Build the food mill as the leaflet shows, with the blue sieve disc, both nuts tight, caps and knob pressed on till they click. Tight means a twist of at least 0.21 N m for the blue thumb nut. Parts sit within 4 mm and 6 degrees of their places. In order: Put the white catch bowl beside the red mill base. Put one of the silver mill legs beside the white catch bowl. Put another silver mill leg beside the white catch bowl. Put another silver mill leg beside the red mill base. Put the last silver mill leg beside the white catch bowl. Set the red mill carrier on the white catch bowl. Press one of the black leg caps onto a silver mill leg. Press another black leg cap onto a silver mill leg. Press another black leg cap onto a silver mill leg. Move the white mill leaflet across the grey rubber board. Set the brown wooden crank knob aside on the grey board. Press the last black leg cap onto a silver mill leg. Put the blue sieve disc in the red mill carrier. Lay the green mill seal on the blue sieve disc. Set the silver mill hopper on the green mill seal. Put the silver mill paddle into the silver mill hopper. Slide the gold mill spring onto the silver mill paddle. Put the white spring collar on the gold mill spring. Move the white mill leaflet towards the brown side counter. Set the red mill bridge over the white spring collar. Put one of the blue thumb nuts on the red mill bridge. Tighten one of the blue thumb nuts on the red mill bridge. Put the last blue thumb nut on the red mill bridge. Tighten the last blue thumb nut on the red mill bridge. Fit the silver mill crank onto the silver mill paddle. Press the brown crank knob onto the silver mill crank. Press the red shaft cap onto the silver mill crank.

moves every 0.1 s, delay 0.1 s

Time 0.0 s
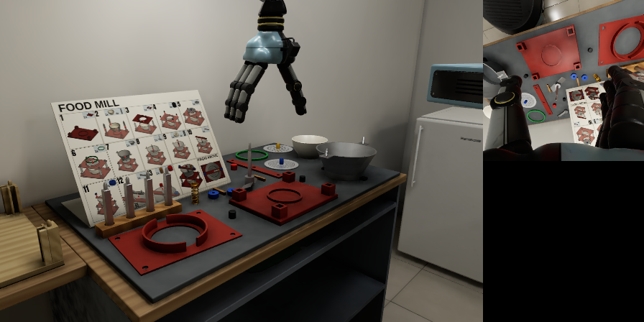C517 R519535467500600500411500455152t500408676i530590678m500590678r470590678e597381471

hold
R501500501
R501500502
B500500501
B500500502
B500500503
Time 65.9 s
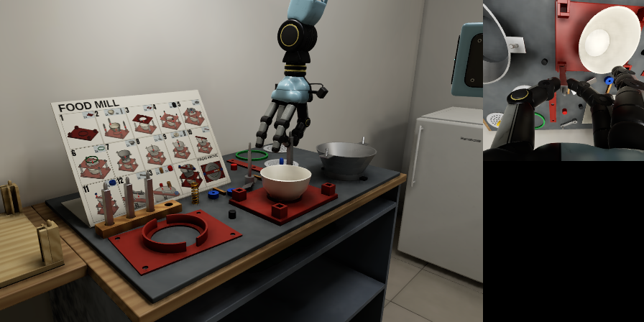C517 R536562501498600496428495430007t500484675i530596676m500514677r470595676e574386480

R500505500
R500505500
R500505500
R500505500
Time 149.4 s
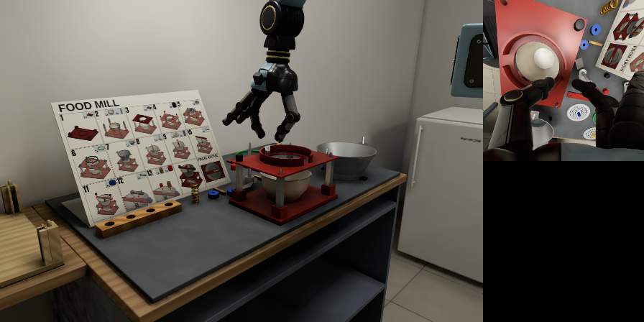C517 R523553486492600496419496558031t500472676i530623659m500526678r470623659e559377458

R533499528498518503500
R532500528498518502500
R532502528498518502500
R532507527498518503500
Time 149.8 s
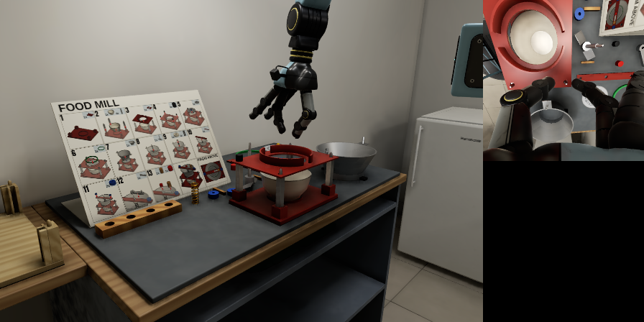C517 R538553500487599496441495581031t500472676i530623659m500526678r470623659e576377471

R530515524499516503500i500503497
R524522520499513502500
R514523513500509501500
R506520505500504501500
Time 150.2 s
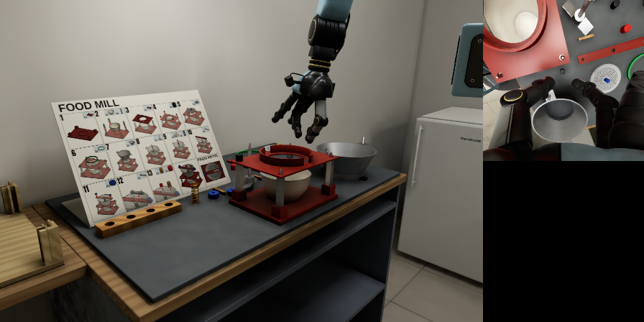C517 R547560508483598497457496590031t500472676i530623659m500526678r470623659e584382480

R502512501
hold
R500501500
hold
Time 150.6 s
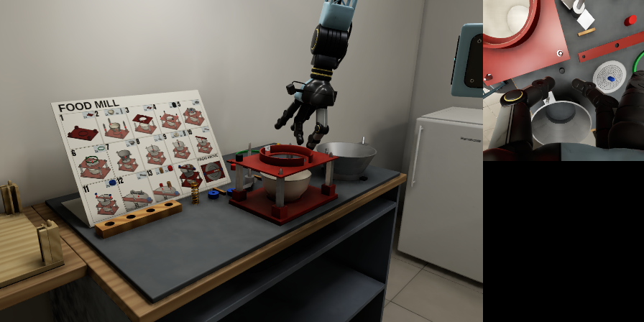C517 R548564509482598497459495591031t500472676i530622659m500526678r470623659e586386485

hold
hold
hold
R499509506501502498500
R498520512502504495500
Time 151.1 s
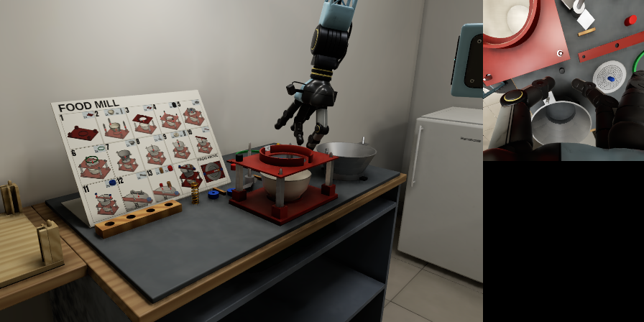C517 R548565510483599498460495592031t500472676i530622659m500526678r470623659e585388486

R496531516503504493500
R497536514503504493500
R504533504502503496500
R511527492
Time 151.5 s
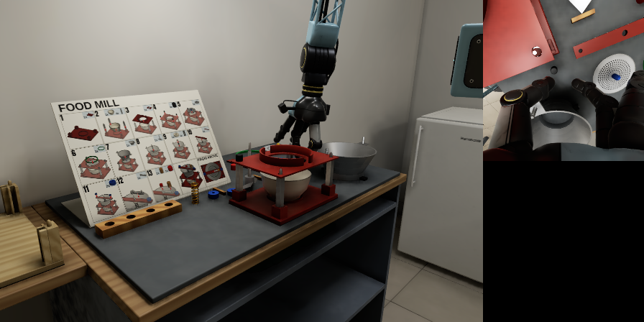C517 R548580515491600502465495594031t500472676i530622659m500526678r470623659e571399489

R513520488
R510514489
R504508494
R502503498
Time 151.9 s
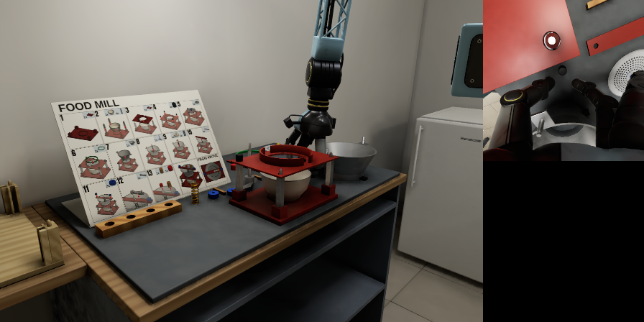C517 R552586511491600502465495594031t500472676i530622659m500526678r470623659e573404494

hold
hold
hold
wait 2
R495505498
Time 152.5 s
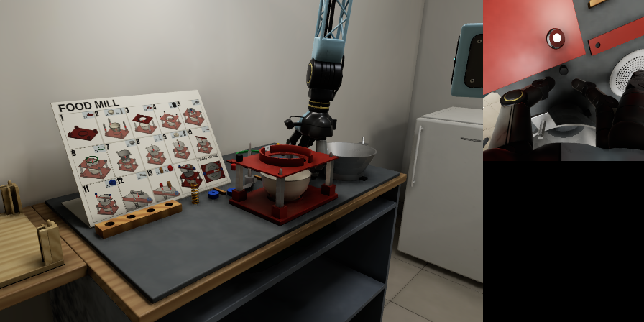C517 R552586511491600502465495594031t500472676i530622659m500526678r470623659e573404494

R491510496
R489511496
R491509497
R495505498
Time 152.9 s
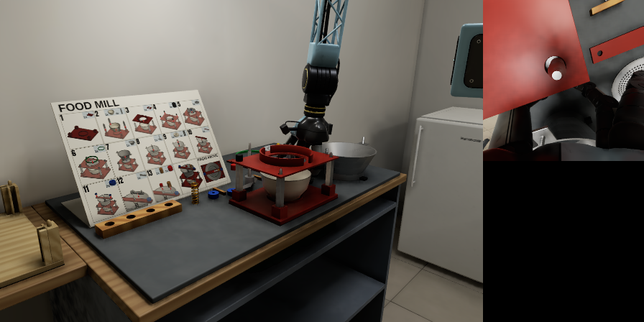C517 R548590509492600502465495594030t500472676i530622659m500526678r470623659e569408494

R497503499
hold
hold
R497501500t500501500i500502498m500497499r500502498
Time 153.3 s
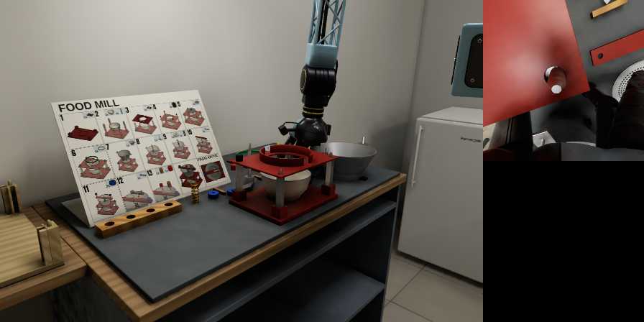C517 R548590509492600502465495593030t500473676i530622659m500526678r470623659e568408494

R496499500t500504500m500494499
Rm500494500
Rt500504500i500503497
Rt500504500m500496500
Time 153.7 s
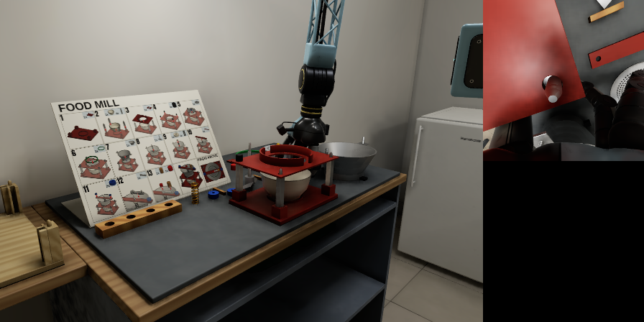C517 R547590509491600502465495594022t500476676i530621660m500521678r470622660e568408493

Rt500504500m500495500
Rt500504500m500495500
Rt500504500m500495500
Rt500501500m500497499
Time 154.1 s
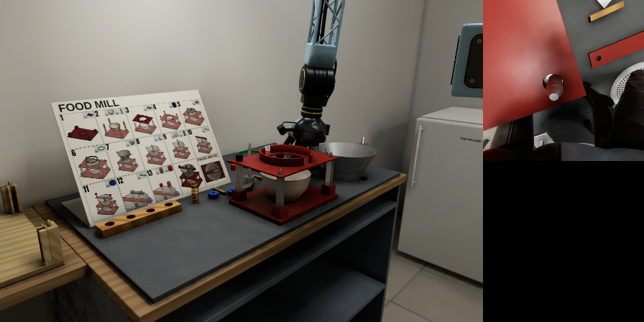C517 R547590509491600502465495594014t500479676i530621660m500517679r470622660e568407494

Rt500504498i500501499m500492496r500500499
Rt500507497i500497503m500487494r500496503
Rt500508497i500493505r500493506
R500499500t500509497i500492506r500493505
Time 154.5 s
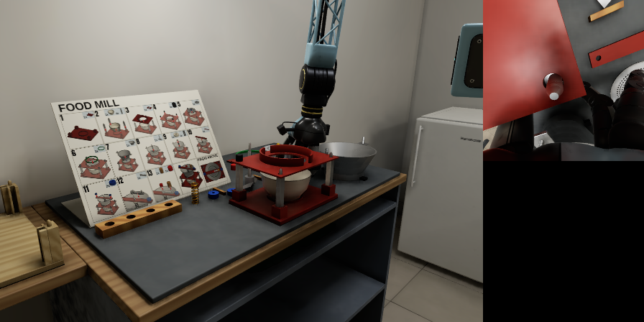C517 R547590509491600502465495594012t500480675i530617664m500515677r470615665e569407494

R500496499i500492506r500495503
R501492500i500492505r500496503
R508487504i500493504r500493504
R512483509
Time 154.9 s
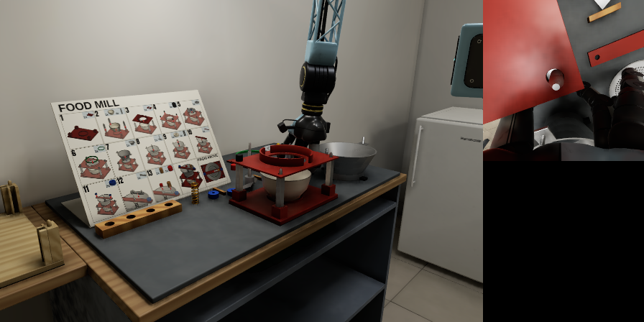C517 R548587510491600503465495594012t500480675i530607671m500515678r470609669e570404492

R504479514i500494503r500496502
R492473517i500493504r500495502
R488464510500500499500i500493504r500494503
R490456501
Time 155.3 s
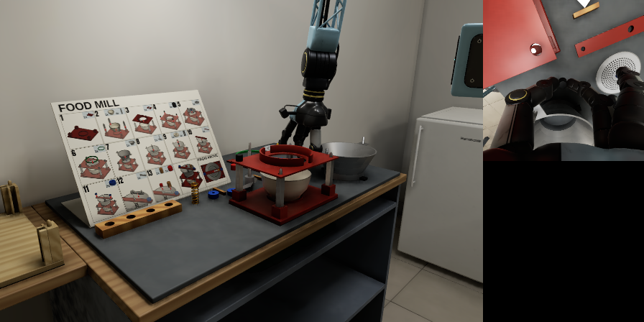C517 R547575516491600502465495594012t500480675i530600674m500516678r470601673e570395485

R490454490i500497501r500494503
R486458482
R482468475
R482477474i500498501
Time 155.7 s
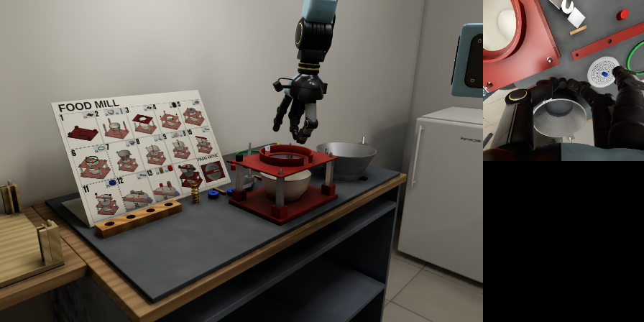C517 R542557509491600503465494594012t500480675i530597675m500516678r470596676e567381470

R486489479
R491497487499500500500
R495501494
hold
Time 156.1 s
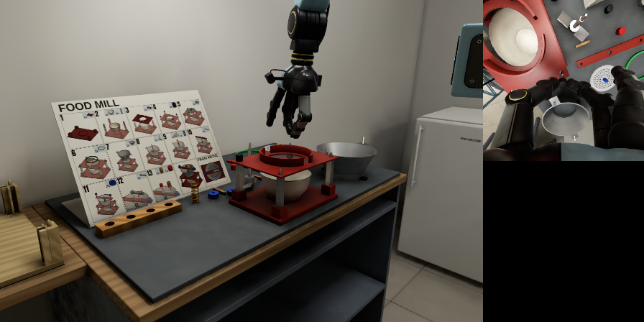C517 R537554502492600502465495594012t500480675i530595676m500516678r470595676e565378464

R500500499
hold
hold
hold
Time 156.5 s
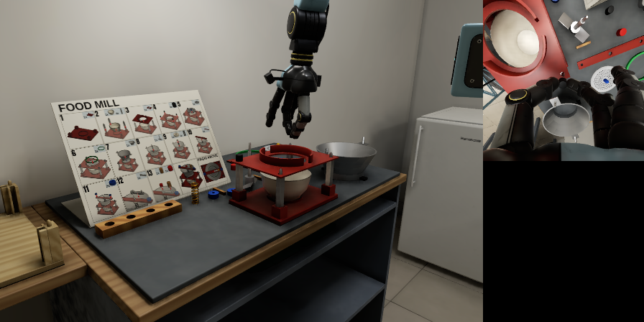C517 R537554502492600502465495594012t500480675i530595676m500516678r470595676e564378464

hold
R499501500
R498503499
R497504499
R496504499
R497504499
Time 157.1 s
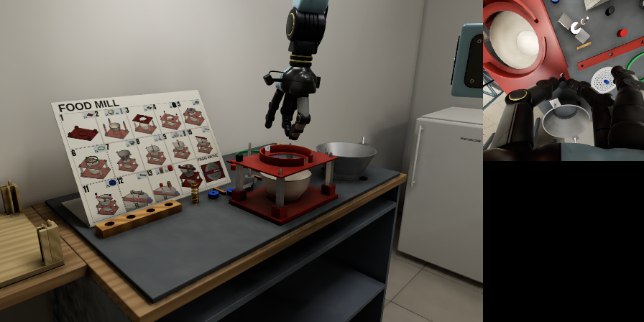C517 R536556501492600502465495594012t500480675i530595676m500516678r470595676e563379465

R499504499
R500504499
R500505500
R500505500
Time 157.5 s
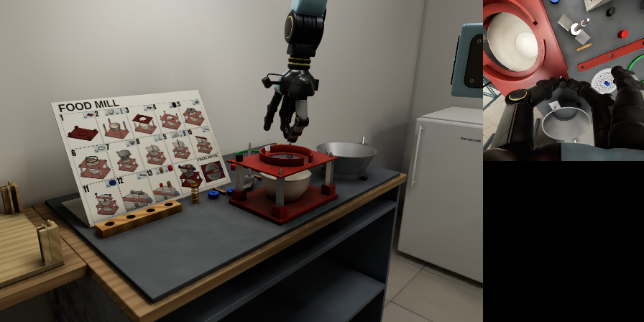C517 R536557501492600502465495594012t500480675i530595676m500516678r470595676e562380466

R500506500
R501505500
R500505500
R500505500
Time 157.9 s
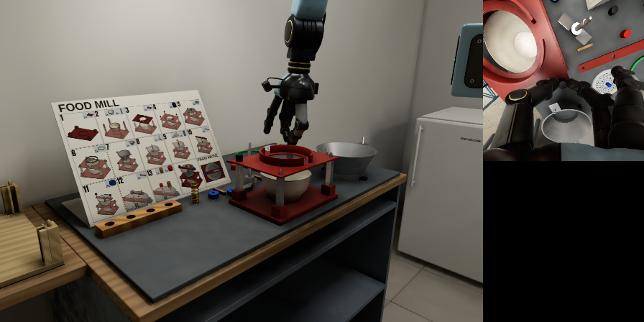C517 R536560501492600502465495594012t500480675i530595676m500516678r470595676e562382468

R500506499
R500506499
R500500500
hold
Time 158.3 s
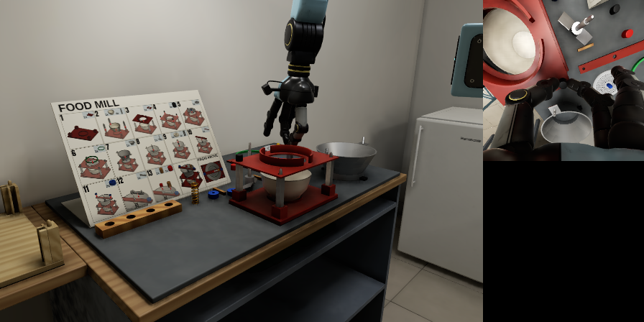C517 R536561501492600502465495594012t500481675i530595676m500516678r470595676e562383469

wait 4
Rm500488496r500499500
Rt500503499m500494498
Rt500499500m500499500r500501500
Rm500501500r500501500
Rt500499500
Rt500499500m500501500
Rt500498500m500501500
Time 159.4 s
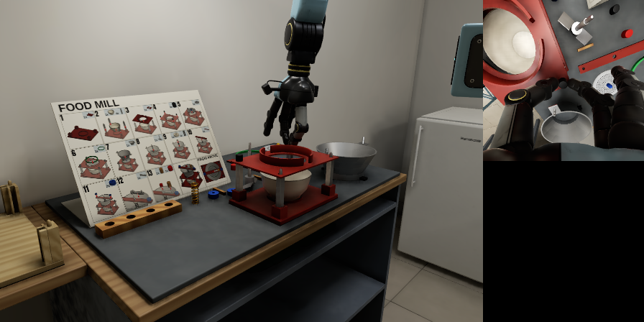C517 R536561501492600502465495594016t500479676i530595676m500518678r470596676e562383469

Rt500494500i500504498m500506500r500503498
Rt500493500i500516491m500508500r500516491
Rt500495500i500519489r500522487
Rt500496500i500519488r500519488
Ri500515489r500513490
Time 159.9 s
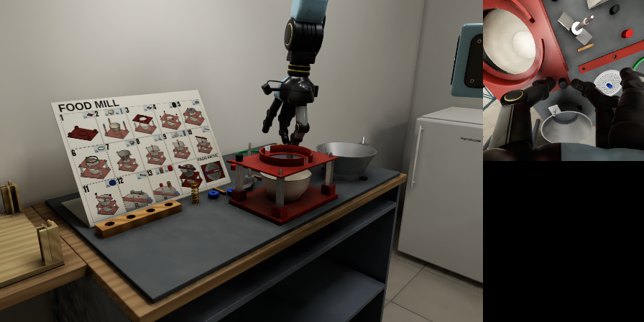C517 R536561501492600502465495594030t500473675i530613666m500526678r470616664e562383469

Rt500498501i500511491
R500493500500501500500t500498501i500507494
R498481502500504499500r500503497
R494479506500511498500t500501500
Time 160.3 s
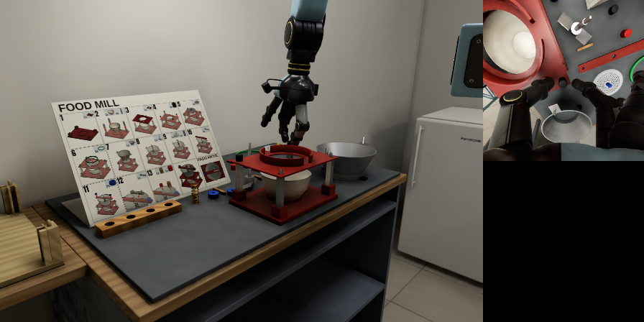C517 R536559501492600502467495594032t500471676i530623658m500526678r470618663e562382468

R487487511500521498500i500501499
R483496516500527497500r500505496
R482500519500530496500r500506495
R482501518500532496500
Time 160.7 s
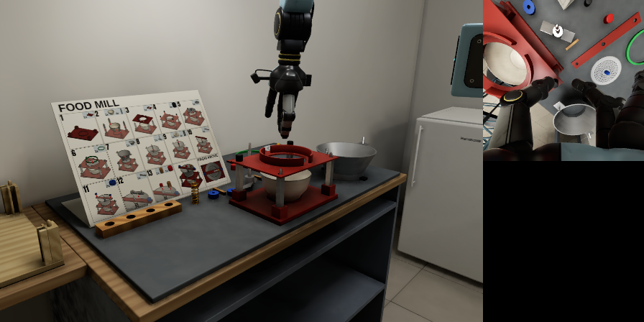C517 R529555508498600504505497600032t500471676i530624657m500526678r470618663e548383455

R482501518499532496500r500505496
R482502519499531496500r500505496
R482503519498531496500r500505496
R482504518498531497500r500503497
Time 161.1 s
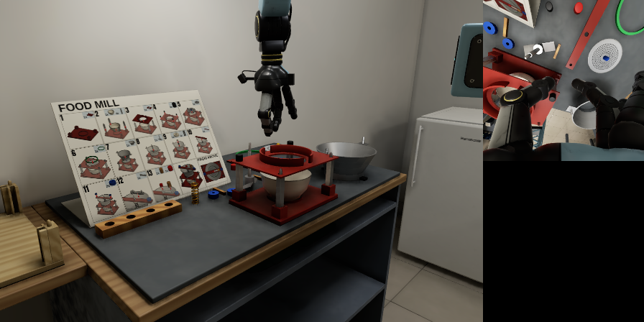C517 R522555515505600500551497586031t500471676i530624657m500526678r470622659e532393448

R482504519498532498500
R483503520498532498500
R483503519497531498500
R483503519496531499500
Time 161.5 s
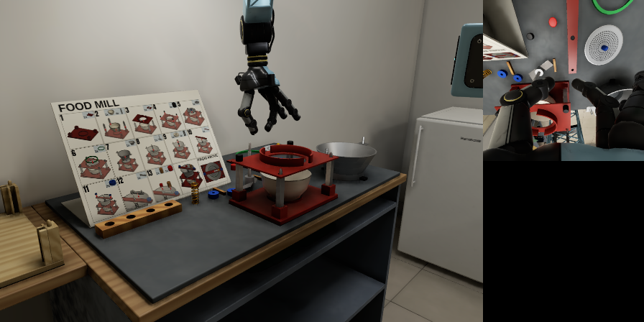C517 R514557523507599493585497553031t500471676i530624657m500526678r470624657e522406448

R483504519496532500500
R484504519497532500500
R484504519497531501500
R484503519497531501500
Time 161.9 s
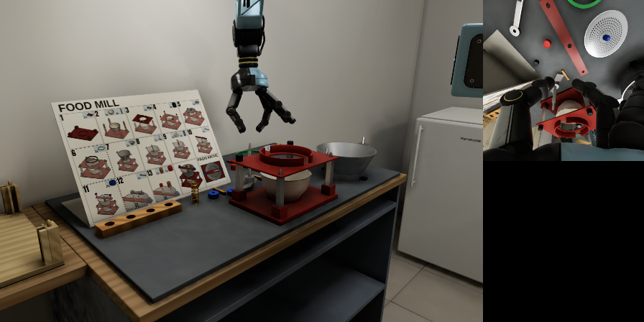C517 R506558531503599485600498507031t500471676i530624657m500526678r470624657e519417454

R484503519496532502500
R484503518496532503500
R484503519497532503500e502516514
R485503518497531503500e501514510
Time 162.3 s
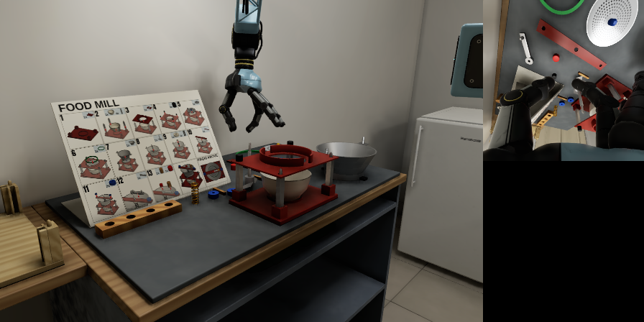C517 R498559539493598480591499459031t500471676i530624657m500526678r470624657e520425460

R486503516498529503500
R488502514499524503500
R491501511499519503500
R494501507499513502500
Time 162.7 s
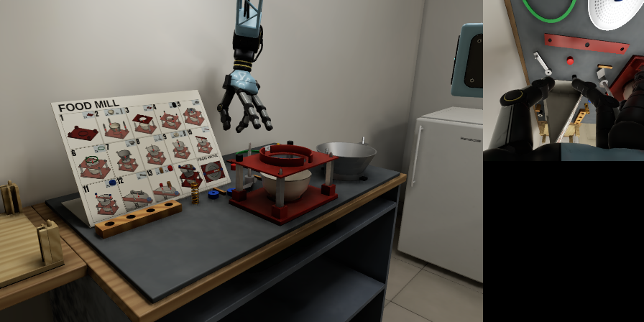C517 R493560545482597482570500429031t500471676i530624657m500526678r470624657e520428464

hold
R499500501
hold
hold
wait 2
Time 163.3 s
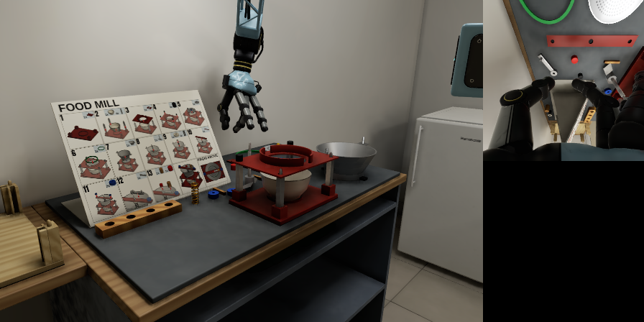C517 R492561546481597483567500425031t500471676i530624657m500526678r470624657e521429464

hold
R500488499500499500500
R500474498501495499500
R499465495502486498500
R498466492503476496500
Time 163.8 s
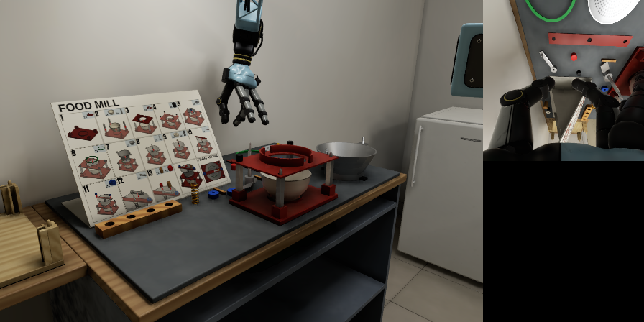C517 R492551545483597483574500432031t500471676i530624657m500526678r470624657e521423461

R497474491504471496500e494488483
R496482490505470496500
R496489489505469496500
R497493490506469497500
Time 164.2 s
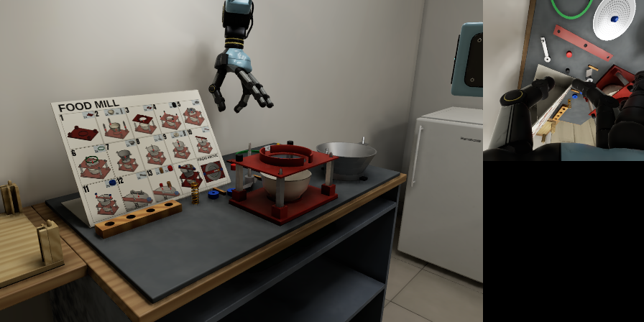C517 R491543541496599485596500471031t500471676i530624657m500526678r470624657e519417454

R498496489506469498500
R498498489506470498500
R497498489506470499500
R498499489506470500500
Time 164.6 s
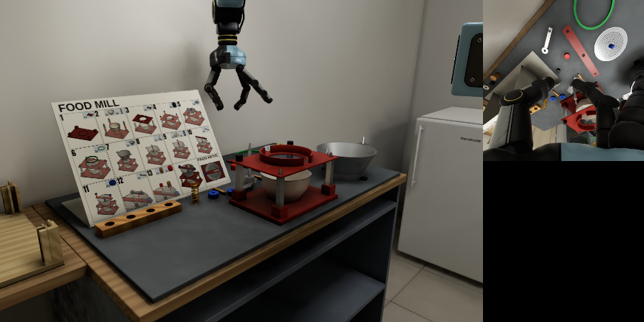C517 R490542537502600494598499518031t500471676i530624657m500526678r470624657e518412447

R499499489506470501500
R498499489506470501500
R498499489506470502500
R499500490506470503500e511480494
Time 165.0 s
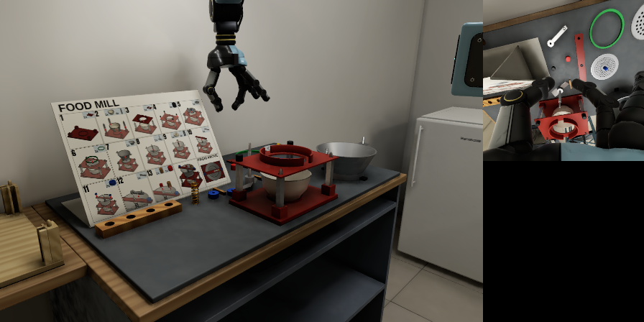C517 R489542532500600504580498560031t500471676i530624657m500526678r470624657e522403443

R500499490505470504500
R499499490505470504500
R500500490504470504500
R500501490503471505500
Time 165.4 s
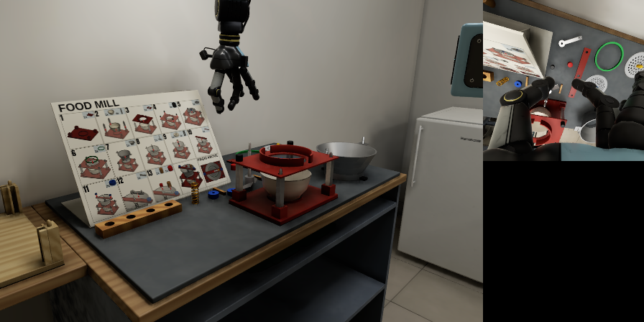C517 R489542528491599509545496589031t500471676i530624657m500526678r470624657e530394445

R500502490502470506500
R500504491501470506500
R500507492501470506500
R499512492500470507500
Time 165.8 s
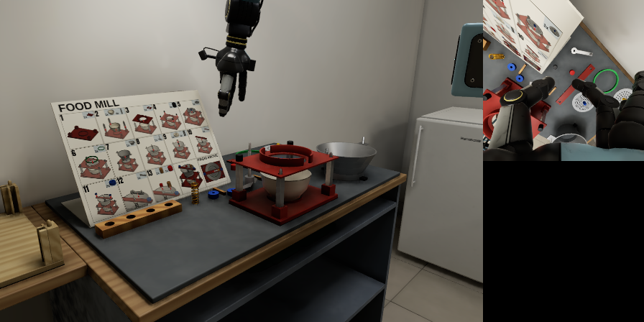C517 R488543524479598505501495600031t500471676i530624657m500526678r470624657e543388456

R500521491499471507500
R501529492498472506500
R500536494498479505500
R499539496498486503500
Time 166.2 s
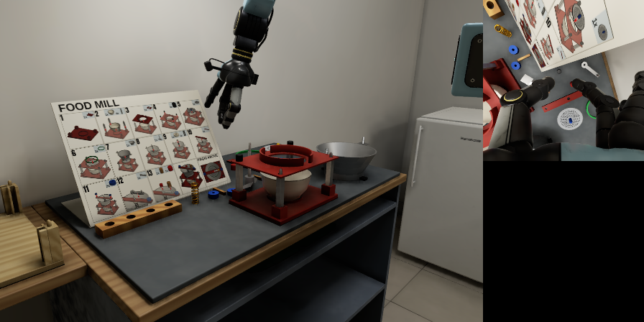C517 R488555520471596494462495592031t500471676i530624657m500526678r470624657e553395474

R500535498499493502500
R500526499
R501514500
R501505500
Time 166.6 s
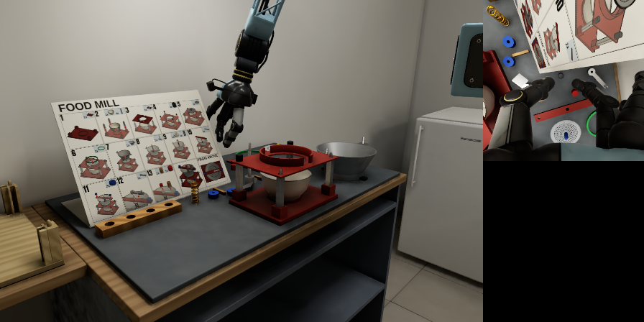C517 R488566519470595491456495590031t500471676i530624657m500526678r470624657e553403481

R500501500
hold
hold
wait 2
R500508500500499500500
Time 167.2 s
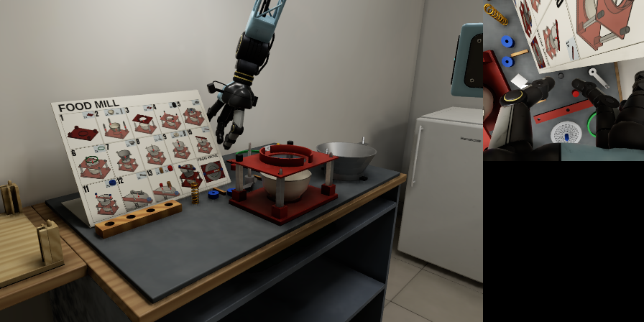C517 R488566519470595491457495590031t500471676i530624657m500526678r470624657e553404481

R499517500500497500500
R499522500499497500500
R499522499500497500500
R500521498500497500500
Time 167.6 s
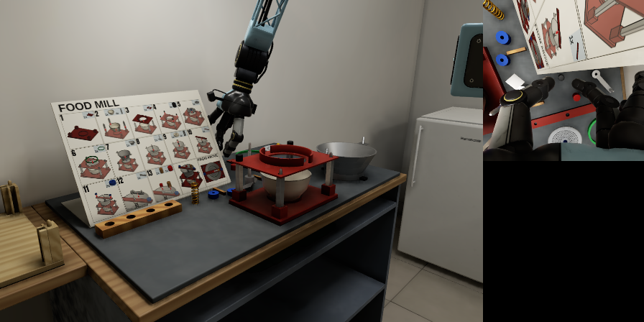C517 R487574519471595489454495588031t500471676i530624657m500526678r470624657e552408484

R499521499500497500500
R499519500500498500500
R499516500500498500500
R500509500
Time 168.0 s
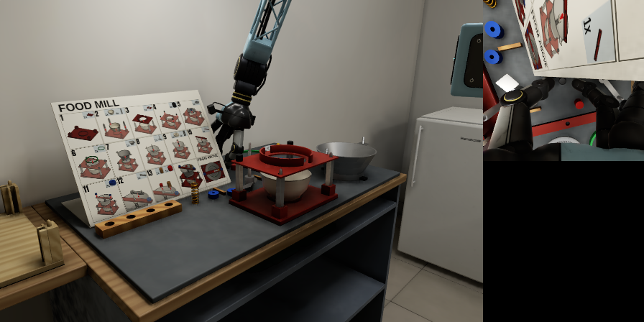C517 R487582519471595488450496586031t500471676i530624657m500526678r470624657e551416488

hold
R501500500
hold
hold
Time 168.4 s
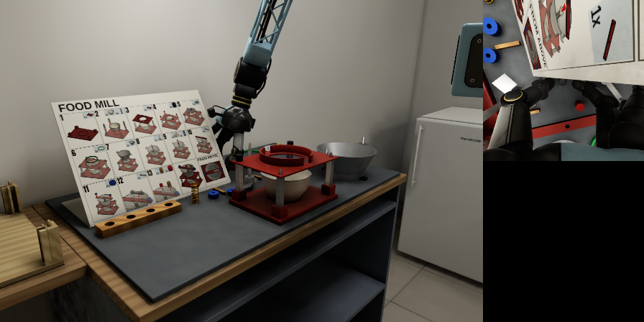C517 R487584519471595488449496586031t500471676i530624657m500526678r470624657e551418489

hold
hold
R501507500
R501514500
R501516500e497512504
